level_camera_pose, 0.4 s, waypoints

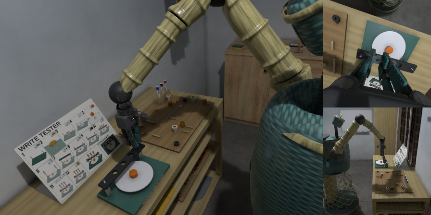R -199 600 732, 1 100 0, -52 1 -86, 19. Base. Camera 794, -7 53 85, 99 13 0
R450650433501600500448501414019 B500500500

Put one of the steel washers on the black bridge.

R428660408500600500448500414015
